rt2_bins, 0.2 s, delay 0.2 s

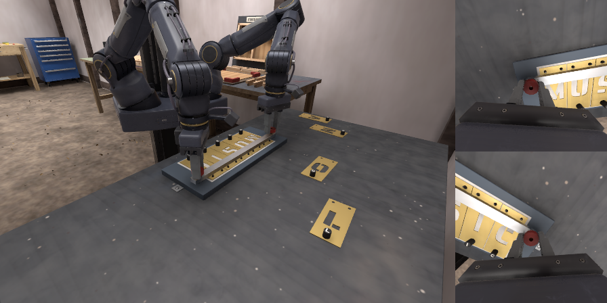R 575 -99 52, 0 1 -100, 83 -55 -1, 30. L 452 233 51, 0 0 -100, 8 -100 0, 29. Base. Camera 1036 -267 372, -77 42 -48, 48 88 0

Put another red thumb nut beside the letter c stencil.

0 128 128 128 129 130 170 150 128 128 128 128 128 169 153 128 128 128
